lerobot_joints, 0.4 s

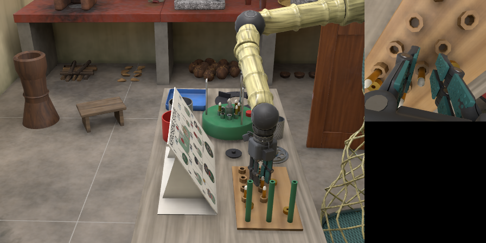R joints 86 5 71 87 86 70 -16, 678 208 55, 1 0 -100, -98 -17 -1, 30. Torso joints 733. Camera 1159 1412 943, -16 -87 -47, -98 19 -2
{"j1.pos": 85.7, "j2.pos": 5.3, "j3.pos": 70.8, "j4.pos": 87.5, "j5.pos": 86.1, "j6.pos": 70.3, "j7.pos": -16.4, "grip.pos": 27, "t1.pos": 732.9}

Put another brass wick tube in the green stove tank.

{"j1.pos": 85.6, "j2.pos": 5.4, "j3.pos": 70.7, "j4.pos": 87.4, "j5.pos": 86.0, "j6.pos": 70.1, "j7.pos": -16.4, "grip.pos": 0, "t1.pos": 732.9}
